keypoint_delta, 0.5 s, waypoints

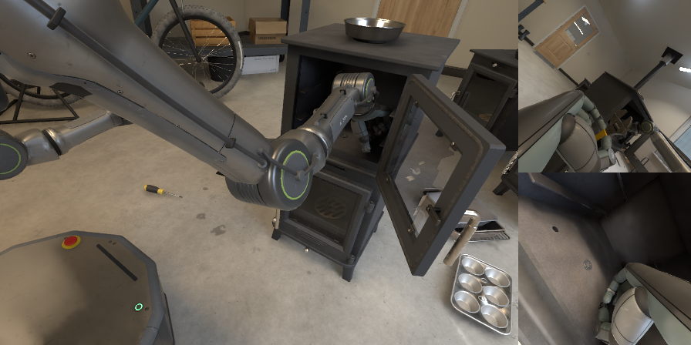R 332 411 696, 40 91 -11, 40 -7 92, 3, tips 22 39 127, 22 68 129, 8 53 87, -12 49 78, -25 48 71. L -149 323 759, 81 0 -59, -58 18 -80, 4, tips 22 -38 129, 22 -67 130, 8 -53 74, -12 -52 66, -26 -50 60. Camera 921, 2 59 81, 100 -3 0

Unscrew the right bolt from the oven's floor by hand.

R500500500501500505498500496t496511497i502490496m500500500r500500500l500500500 L500500500502499504497500496t502476486i506523483m500501501r500500500l501501501
